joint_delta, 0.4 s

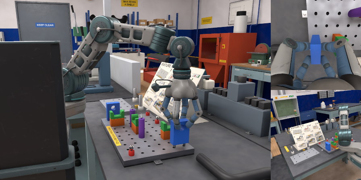R joints 49 79 34 75 0 70 -86, -114 -488 117, -1 0 -100, 74 -67 0, 37, tips 0 -29 156, 27 0 156, 0 28 156, -28 0 156. Torso joints 581. Base. Camera -790 -143 401, 94 -25 -22, -26 -96 -1

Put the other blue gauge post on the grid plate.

R495505507509501484499485t500511495i481500491m500482491r519500491 B500500500
